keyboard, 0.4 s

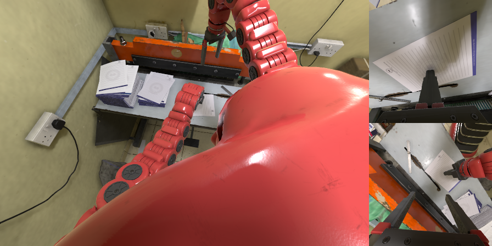R 125 474 576, 0 100 0, -83 0 -56, 80. L 78 717 484, 14 92 36, -93 0 36, 0. Camera 734, 0 90 43, 100 0 0

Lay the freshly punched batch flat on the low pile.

L> a12 s60
